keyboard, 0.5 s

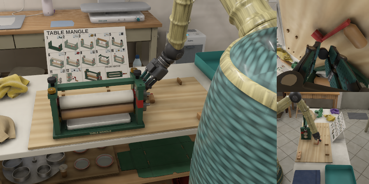R 21 626 1165, -64 77 -8, 47 30 -83, 23. Base. Camera 706, 1 49 87, 100 -2 0

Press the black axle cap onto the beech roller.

> d57 r4 s84 k18 e7 j20 x9
